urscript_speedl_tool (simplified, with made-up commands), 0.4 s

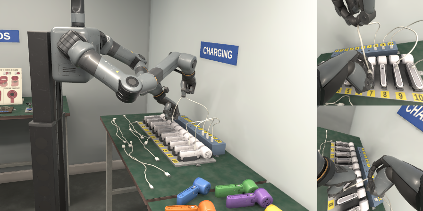R 149 341 1480, -10 100 0, 38 3 92, 0, tips 18 38 107, 24 50 109, 6 44 66, -13 42 58. L 93 465 1466, 13 95 -30, -71 -13 -70, 0, tips 17 -34 107, 24 -52 108, 6 -44 73, -13 -40 65. Base. Camera 627, 1 25 97, 100 -5 0

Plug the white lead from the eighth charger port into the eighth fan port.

right: speedl(in_tool([0.000, 0.000, 0.000, 0.00, 0.00, 0.00]), a=5)
right: rq_move(236)
right: set_thumb([-0.003, -0.022, 0.004])
right: set_index([0.002, 0.024, 0.004])
right: set_middle([0.000, 0.003, 0.012])
right: set_ring([0.000, -0.003, 0.011])
left: speedl(in_tool([0.000, 0.000, 0.000, 0.00, 0.00, 0.00]), a=5)
left: rq_move(255)
left: set_thumb([0.000, -0.006, 0.000])
left: set_index([0.000, 0.004, -0.003])
left: set_middle([0.000, 0.000, -0.009])
left: set_ring([0.000, 0.000, -0.006])
set_base([0.000, 0.000, 0.000])
